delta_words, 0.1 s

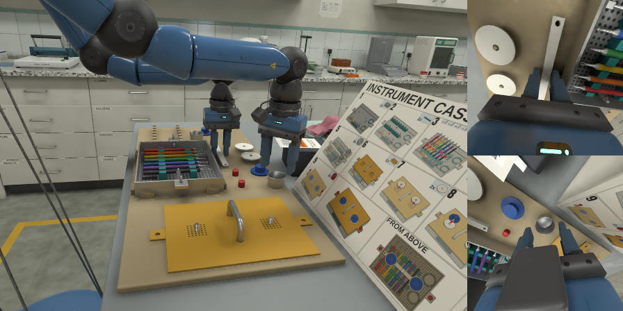R 119 288 665, 0 100 0, 85 0 -53, 54. L -21 330 838, 0 100 0, -97 0 -23, 24. Base. Camera 355, 2 38 93, 100 -6 0

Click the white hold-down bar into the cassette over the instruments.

L right 0 tipaway 0 close 24 B500500500
